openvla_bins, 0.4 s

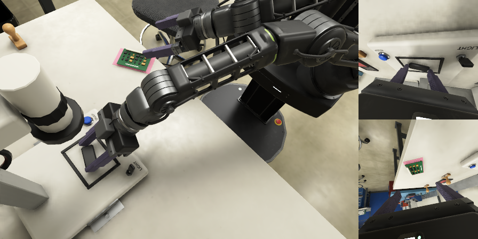R -71 -234 651, -86 2 51, -25 86 -45, 110. L -221 86 548, -72 53 45, 38 84 -38, 59. Camera 602, 9 -45 -89

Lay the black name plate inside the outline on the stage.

128 128 128 128 128 128 255 128 129 129 128 128 128 121
